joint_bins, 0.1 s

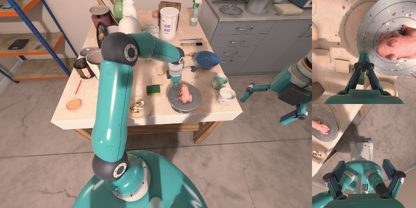R joints -33 25 70 -17 96 33, 448 -61 356, 0 0 -100, 0 -100 0, 96. L joints 7 32 93 -28 43 -34, 566 293 95, 20 1 -98, -68 -72 -15, 0. Torso joints 505. Camera 112 46 668, 40 36 -84, 66 -75 0

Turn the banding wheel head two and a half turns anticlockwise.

128 128 128 128 128 128 255 127 118 147 122 120 137 0 128
